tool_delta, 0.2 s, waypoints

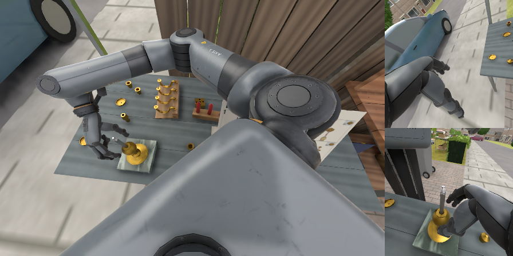R -263 447 151, 48 87 -10, -19 -1 -98, 64, tips 17 7 124, 27 87 125, 6 88 124, -13 40 66. L -573 182 -143, 0 100 0, 63 0 -78, 96, tips 17 13 122, 29 -106 123, 6 -107 125, -18 -107 121. Base. Head -39 64. Camera 591, 0 90 44, 100 0 0

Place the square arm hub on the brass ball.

R493494469497498506503t500498500i500501500m500501500r500500501 L500500500 B500500500
